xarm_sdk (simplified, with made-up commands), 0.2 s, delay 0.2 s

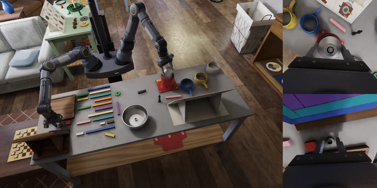R 606 -440 16, 0 0 -100, -9 -100 0, 41. L 432 466 175, 34 16 -93, 43 -90 0, 75. Base. Camera 1369 145 1151, -62 6 -78, 20 98 -8
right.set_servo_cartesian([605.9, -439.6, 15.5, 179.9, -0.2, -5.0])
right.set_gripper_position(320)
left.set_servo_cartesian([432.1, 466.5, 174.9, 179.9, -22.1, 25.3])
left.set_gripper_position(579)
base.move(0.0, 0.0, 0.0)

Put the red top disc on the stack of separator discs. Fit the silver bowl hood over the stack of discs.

right.set_servo_cartesian([606.0, -439.6, 15.5, 179.9, -0.2, -5.0])
left.set_servo_cartesian([431.8, 466.5, 162.6, 180.0, -22.1, 25.2])
left.set_gripper_position(502)
